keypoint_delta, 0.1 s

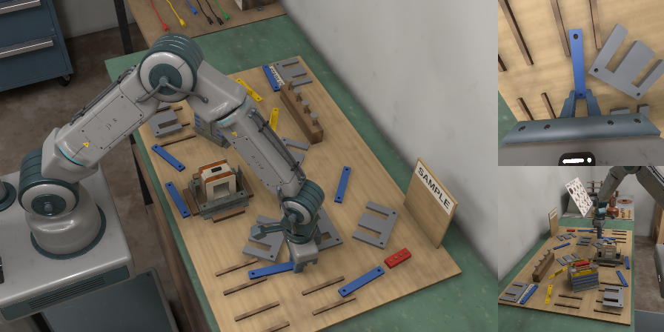R 99 1113 684, 0 100 0, -26 0 97, 18. Base. Camera 1138, 0 76 66, 100 1 0

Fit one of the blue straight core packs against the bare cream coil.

R500490500495500518505500482 B500500500
